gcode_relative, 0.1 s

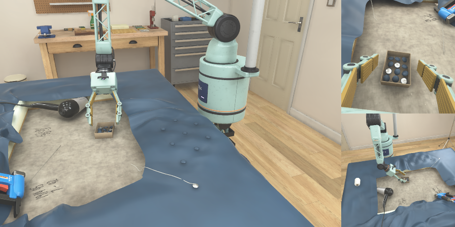R 714 159 809, 16 74 -66, 98 -21 0, 110. Base. Camera 765 1291 1375, -29 -85 -44, -95 32 -1

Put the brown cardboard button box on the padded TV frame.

G91 G1 X0.5 Y1.7 Z-7.0
